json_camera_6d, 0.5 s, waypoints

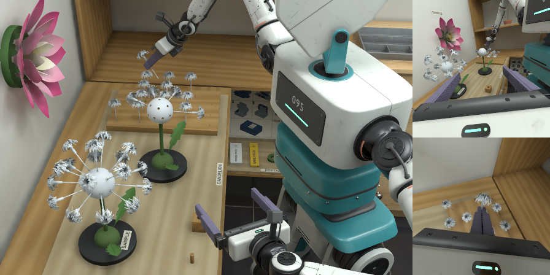R -205 -259 1944, -58 43 69, 50 -49 72, 1. L 49 148 1239, -39 -41 83, 92 -23 32, 128. Base. Camera 1924, 1 -80 -60
{"right": {"position": [-0.205, -0.259, 1.944], "rotation": [-0.645, -0.760, -0.073, 0.497, -0.491, 0.715], "gripper": 0.001}, "left": {"position": [0.049, 0.148, 1.239], "rotation": [-0.060, -0.884, -0.464, 0.919, -0.231, 0.321], "gripper": 0.128}, "base": [0.000, 0.000, 0.000]}

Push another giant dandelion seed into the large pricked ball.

{"right": {"position": [-0.276, -0.148, 1.834], "rotation": [-0.928, -0.360, 0.094, 0.270, -0.479, 0.835], "gripper": 0.000}, "left": {"position": [0.049, 0.148, 1.239], "rotation": [-0.059, -0.883, -0.466, 0.919, -0.230, 0.320], "gripper": 0.128}, "base": [0.000, 0.000, 0.000]}
